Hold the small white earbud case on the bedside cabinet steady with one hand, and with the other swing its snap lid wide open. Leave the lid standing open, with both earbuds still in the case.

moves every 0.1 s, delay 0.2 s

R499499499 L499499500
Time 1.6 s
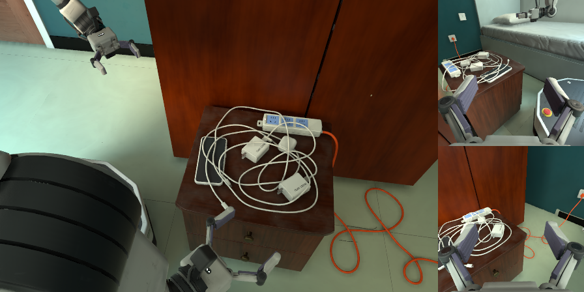C552 R513634306575507565566500425096e470552271 L431645436559507420419508441096e359573474

hold
L496498503
L492495507500500501500
L487492512501500503500
L483489517501500504500
L479486522501500504500
L477483526500500505500
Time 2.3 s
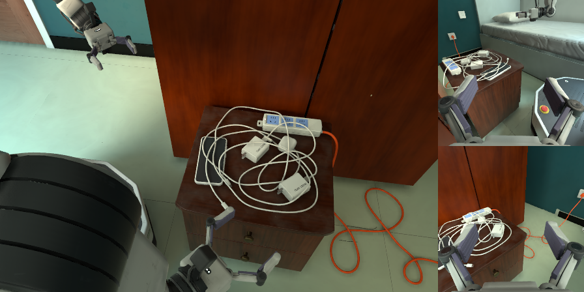C552 R513634306575507565566500425096e470551270 L427643440559509420419506441096e359570476

L476480528500500506500
L476476530500500507500
L476474530501500508500
L478473529501499509500
L481474528500499510500
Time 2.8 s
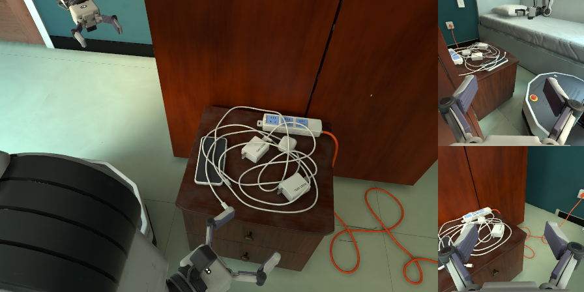C552 R513634306575507565566500425096e470552270 L416634454557517420419498441096e362552487

L485475526500499511500
L488478523500499511500
L490482519500498512500
L491487515500497512500
L492493510501497513500
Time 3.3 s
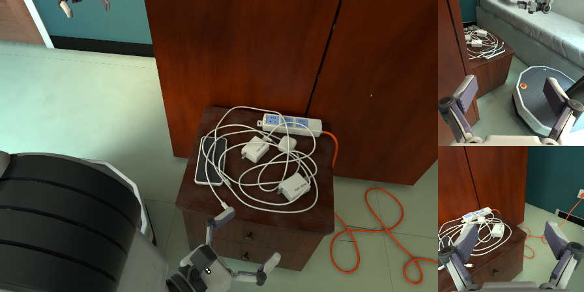C552 R513634306575507565566500425096e470552270 L408623467554529421422483440096e380531498

L491499506502497513500
L489505503502497513500e552511498
L485510500503497513500e545519495
R499499500 L481513497503497514500e542526492
L477516495503498514500e537532490
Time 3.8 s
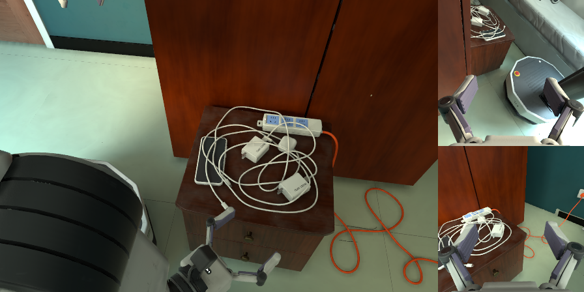C552 R513634306575507565566500425096e470551270 L403622472550543425431468435096e407528500

L473518494504498513500e530537488
L469518492505498512500e522539487
L468517492505498512500
L467515492504499511500
L469513492504500510500
